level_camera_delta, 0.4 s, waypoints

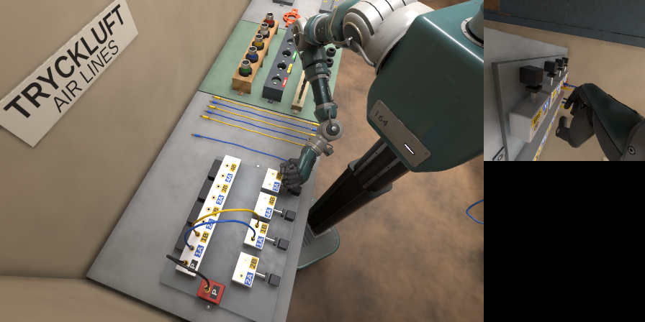R 141 717 330, -86 50 -6, 6 -3 -100, 7, tips 17 31 107, 18 63 108, 6 43 74, -10 40 66, -21 39 59. Base. Camera 821, 1 88 48, 100 -2 0

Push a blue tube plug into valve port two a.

R530523529504514455501t500500500i500500500m500500500r500500500l500500500 B500500500
